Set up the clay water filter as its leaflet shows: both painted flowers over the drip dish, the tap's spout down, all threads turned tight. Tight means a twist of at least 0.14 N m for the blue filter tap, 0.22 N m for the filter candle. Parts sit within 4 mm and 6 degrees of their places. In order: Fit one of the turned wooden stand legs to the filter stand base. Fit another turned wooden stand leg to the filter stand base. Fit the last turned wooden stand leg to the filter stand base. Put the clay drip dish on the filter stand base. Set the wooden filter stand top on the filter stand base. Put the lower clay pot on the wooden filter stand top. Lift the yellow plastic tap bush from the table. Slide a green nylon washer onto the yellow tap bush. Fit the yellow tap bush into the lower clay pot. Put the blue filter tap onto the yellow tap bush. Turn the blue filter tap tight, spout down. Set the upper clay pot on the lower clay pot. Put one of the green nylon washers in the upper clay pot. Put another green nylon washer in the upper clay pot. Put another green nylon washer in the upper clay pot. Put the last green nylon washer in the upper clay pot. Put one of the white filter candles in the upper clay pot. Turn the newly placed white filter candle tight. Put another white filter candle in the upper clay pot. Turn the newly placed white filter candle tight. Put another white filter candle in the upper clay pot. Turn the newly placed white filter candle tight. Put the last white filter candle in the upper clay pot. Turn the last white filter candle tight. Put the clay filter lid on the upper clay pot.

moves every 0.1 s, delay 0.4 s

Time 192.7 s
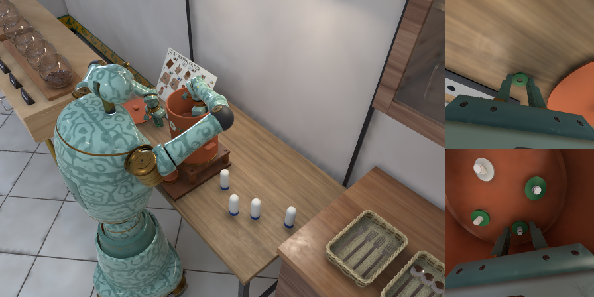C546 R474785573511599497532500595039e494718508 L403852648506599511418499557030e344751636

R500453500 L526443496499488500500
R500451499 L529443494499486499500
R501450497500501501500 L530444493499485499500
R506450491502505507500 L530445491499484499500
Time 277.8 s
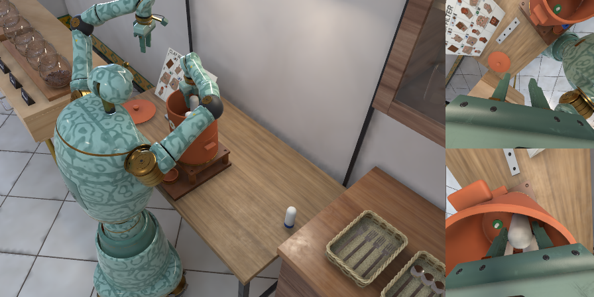C546 R461767588499600501575500566051e484715518 L411714617489599504469500405039e350685615

R500499500500487500500
hold
hold
R499500499500501500487
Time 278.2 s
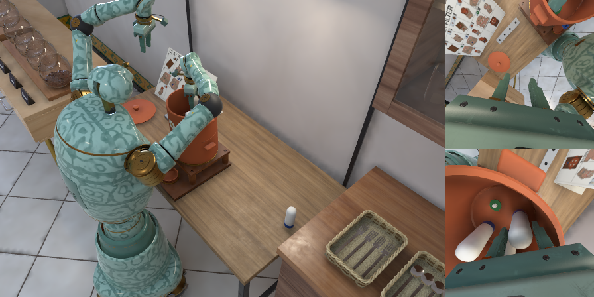C546 R461767588500600501508499600051e483713518 L411714617489599504469500405039e350685615

hold
hold
hold
R500500499500500500495
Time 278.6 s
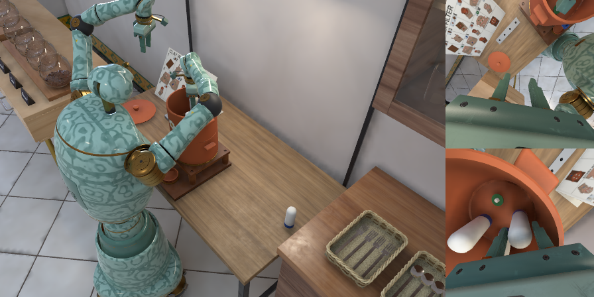C546 R461767588500600501503499600049e483713518 L411714617489599504469500405039e350685615

hold
R500500499500504500500
R499500499500525500500
R499500499500547500500e503506502
R499500499500558500500
R499500499500560500500
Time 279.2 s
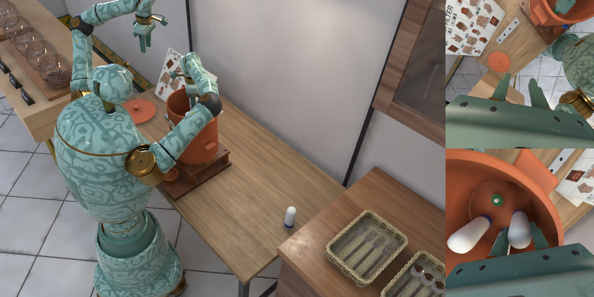C546 R461767588500600501505499600041e483713518 L411714617489599504469500405039e350685615

R499500499500561500500
R499500499500560500500
R499500499500560500500
R499500499500561500500e503509500
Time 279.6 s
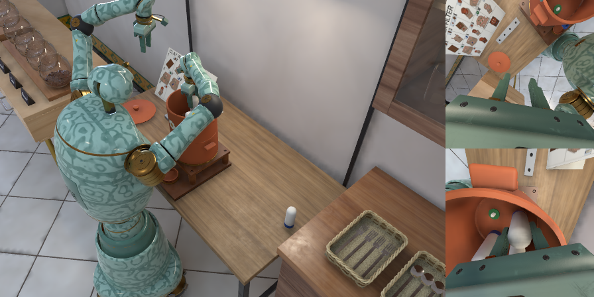C546 R461767588500600500573500568041e484715518 L411714617489599504469500405039e350685615

R499500499500561500500
R499500499500560500500
R499500499500561500500
R499500499500560499500
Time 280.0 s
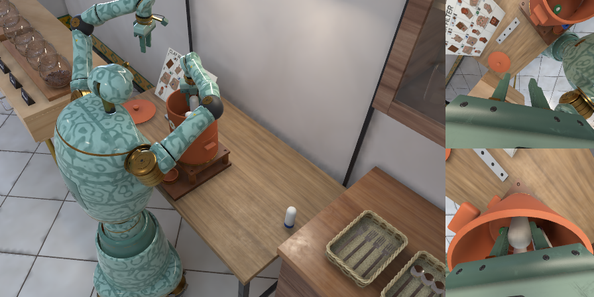C546 R461767588500600500599500487041e485717519 L411714617489599504469500405039e350685615

R499500499500560499500e502511501
R499500499500559499500
R499500499500559500500
R499500500500560500500
